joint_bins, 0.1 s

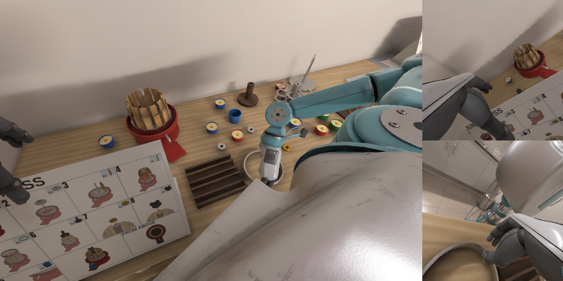R joints 88 99 -123 129 106 -62 -104, 165 -339 895, 0 0 -100, -50 87 0, 22, tips 15 28 124, 21 65 126, 4 65 125. L joints 106 31 -74 127 73 -100 83, 399 70 1185, 0 1 -100, -99 16 0, 96, tips 15 12 123, 21 -106 124, 4 -106 125. Torso joints 357. Base. Head -43 52. Camera 106 -51 1407, 45 -42 -78, -68 -73 0

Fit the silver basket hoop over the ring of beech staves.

126 125 126 125 128 133 126 33 128 129 128 128 127 128 128 127 128 128 128 128 128 128 128 128 255 128 128 128 128 128 128 128 128 128 128 128 128 128 128 128
